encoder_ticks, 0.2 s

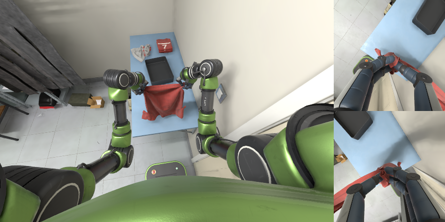R joints 3 14 126 -143 102 -49, 548 -182 1254, 26 -1 -97, -47 -87 -12, 0, tips 0 -15 143, 12 -2 144, -12 -2 145. L joints -13 14 125 23 -94 145, 549 79 1254, 25 1 -97, 56 -82 14, 0, tips 0 15 143, 12 3 143, -12 2 145. Torso joints 836. Base. Head -8 62. Camera 97 -10 1823, 46 -7 -88, -14 -99 0
2084,2205,3485,417,3208,1494,0,0,-15,143,12,-2,144,-12,-2,145,1901,2212,3474,2306,975,3694,0,0,15,143,12,3,143,-12,2,145,836,0,0,2048,1956,2754

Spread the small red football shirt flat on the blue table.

2084,2207,3481,416,3206,1493,0,0,9,131,12,-18,134,-12,-21,134,1902,2214,3470,2306,977,3693,0,0,-10,130,12,19,133,-12,21,132,836,-50,0,2047,1956,2753
